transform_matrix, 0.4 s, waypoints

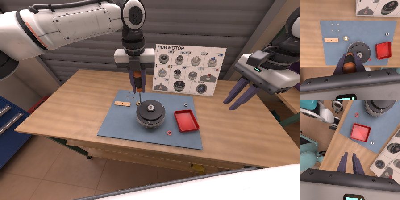R 342 -353 209, 0 1 -100, 100 7 0, 20. L 481 -10 204, 1 0 -100, -12 -99 0, 29. Base. Head -8 49. Camera 147 -11 509, 65 -9 -75, -14 -99 0
right matrix: -0.075 0.997 -0.001 0.342 0.997 0.075 0.005 -0.353 0.005 0.000 -1.000 0.209; gripper: 0.020
left matrix: 0.992 -0.124 0.005 0.481 -0.124 -0.992 -0.005 -0.010 0.006 0.004 -1.000 0.204; gripper: 0.029
base: 0.000 0.000 0.000
head: -0.143 0.855

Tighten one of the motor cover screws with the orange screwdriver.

right matrix: -0.075 0.997 0.000 0.342 0.997 0.075 0.005 -0.353 0.005 0.000 -1.000 0.210
left matrix: 0.551 -0.835 0.007 0.482 -0.835 -0.551 -0.001 -0.009 0.005 -0.005 -1.000 0.203; gripper: 0.000
